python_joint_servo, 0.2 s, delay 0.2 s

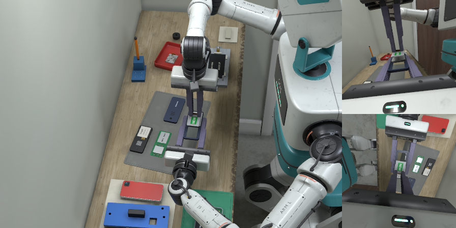R joints 106 17 -82 98 -72 101 4, 387 -24 159, -1 0 -100, 98 -17 -1, 13. L joints 68 49 -90 102 -5 46 -108, 389 -21 113, -18 -98 0, -98 18 0, 47. Torso joints 205. Base. Camera 414 1107 1428, 3 -66 -75, -100 0 -4
right.servo_j([1.853, 0.298, -1.423, 1.713, -1.257, 1.759, 0.069])
right.gripper.move(0.013)
left.servo_j([1.188, 0.851, -1.572, 1.780, -0.091, 0.807, -1.888])
left.gripper.move(0.047)
torso.move(0.205)
base.move(0.000, 0.000, 0.000)

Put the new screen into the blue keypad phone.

right.servo_j([1.831, 0.215, -1.445, 1.643, -1.297, 1.725, 0.068])
right.gripper.move(0.010)
left.gripper.move(0.037)
